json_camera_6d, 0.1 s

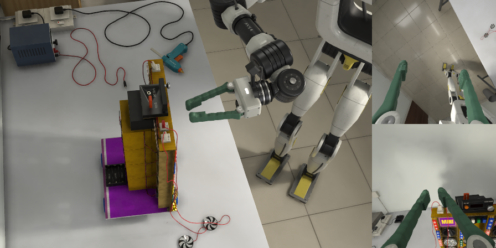R 17 -33 1160, -97 25 -7, -25 -81 52, 20. L 768 70 948, -9 58 81, -85 -47 24, 124. Camera 1580, 5 -54 -84
{"right": {"position": [0.017, -0.033, 1.160], "rotation": [-0.070, -0.523, -0.850, -0.252, -0.815, 0.522], "gripper": 0.020}, "left": {"position": [0.768, 0.070, 0.948], "rotation": [-0.524, 0.668, -0.529, -0.847, -0.472, 0.244], "gripper": 0.124}}

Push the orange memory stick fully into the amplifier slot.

{"right": {"position": [0.016, -0.033, 1.157], "rotation": [-0.079, -0.515, -0.853, -0.251, -0.818, 0.517], "gripper": 0.020}, "left": {"position": [0.766, 0.070, 0.941], "rotation": [-0.525, 0.670, -0.525, -0.848, -0.468, 0.251], "gripper": 0.124}}
